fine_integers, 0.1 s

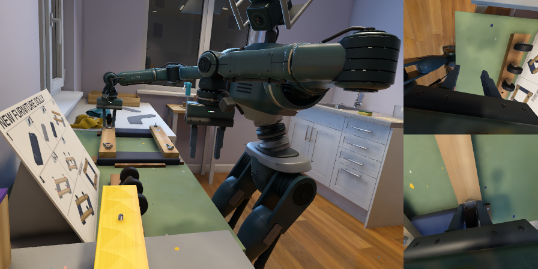R 535 -463 72, 0 0 -100, 100 -1 0, 28. L 314 262 171, 0 0 -100, 99 -15 0, 49. Base. Camera 542 867 370, -32 -92 -23, -95 31 11
53535,-46343,7153,22327,22090,25,2814,31425,26191,17084,-23789,-20431,-12,4922,0,0,0

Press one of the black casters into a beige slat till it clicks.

53537,-46341,7353,22306,22117,-11,4641,31393,26217,17040,-23792,-20434,-10,4922,-4,-3,-1
